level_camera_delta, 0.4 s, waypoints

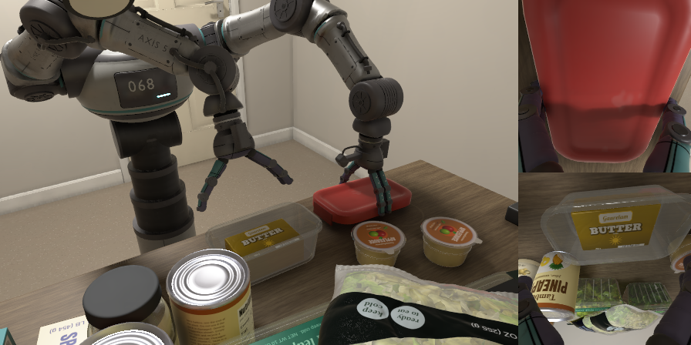R -30 266 445, 19 92 -34, 88 -1 47, 83, tips 0 -64 86, 8 64 87, -8 64 87. L 163 348 569, -5 100 -2, -47 0 88, 83, tips 0 54 93, 8 -52 95, -8 -52 95. Camera 378, -2 46 89, 100 5 0

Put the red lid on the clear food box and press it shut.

R398479507500500500500i500500500m500500499 L499494501500500500497t500483506i500514505m500514505
